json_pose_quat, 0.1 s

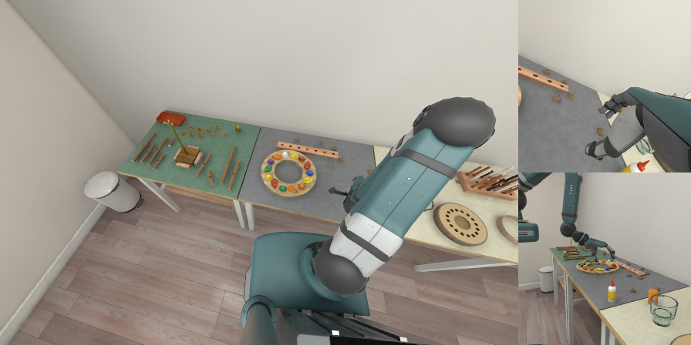R 420 -218 136, 33 -12 -94, 72 -62 33, 60, tips 15 9 125, 24 84 126, 6 85 126. Base. Camera 9 178 873, 53 4 -85, 7 -100 0
{"arm": {"position": [0.420, -0.218, 0.136], "rotation": [0.126, 0.890, 0.420, 0.125], "gripper": 0.060, "thumb": [0.015, 0.009, 0.125], "index": [0.024, 0.084, 0.126], "middle": [0.006, 0.085, 0.126]}, "base": [0.000, 0.000, 0.000]}

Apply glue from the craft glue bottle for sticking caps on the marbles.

{"arm": {"position": [0.400, -0.252, 0.136], "rotation": [0.127, 0.917, 0.345, 0.155], "thumb": [0.015, 0.010, 0.125]}}
